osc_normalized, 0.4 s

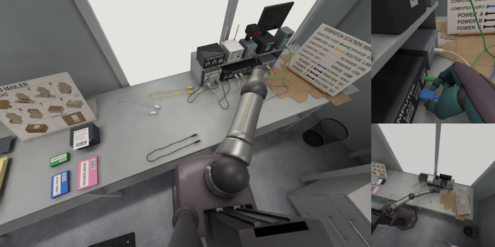R 786 -454 40, 63 11 -77, 18 -98 0, 7, tips 15 32 124, 16 62 125, 7 45 63, -10 43 56, -22 42 51. Base. Head -6 61. Camera 8 144 752, 48 -5 -87, -11 -99 0

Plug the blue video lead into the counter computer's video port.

[0.020, 0.013, 0.001, 0.000, 0.000, 0.000, 1.00, 0.012, 0.097, -0.056, 0.019, -0.093, -0.058, 0.000, 0.000, 0.000, 0.000, 0.000, 0.000, 0.000, 0.000, 0.000, 0.000, 0.000, 0.000, 0.000, 0.000]
